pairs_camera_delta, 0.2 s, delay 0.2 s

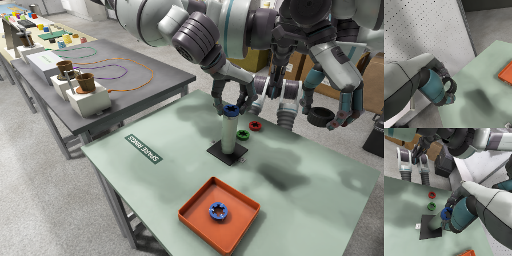R 119 -61 670, 3 78 62, 95 -21 22, 41, tips 22 26 153, 30 87 155, 6 87 155. L 320 -32 548, 3 79 62, -55 -50 67, 50, tips 21 -22 153, 30 -93 155, 6 -92 155. Camera 544, -3 -79 -61

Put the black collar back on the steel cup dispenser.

R: position x=+0 y=+5 z=+4 grip=-15 thumb thumb_x=+1 thumb_y=+7 thumb_z=-1 index index_x=+0 index_y=-5 index_z=-1 middle middle_x=+0 middle_y=-2 middle_z=-1 | L: grip=-15 thumb thumb_x=+1 thumb_y=-12 thumb_z=-1 index index_x=+0 index_y=+8 index_z=-1 middle middle_x=+0 middle_y=+4 middle_z=-1
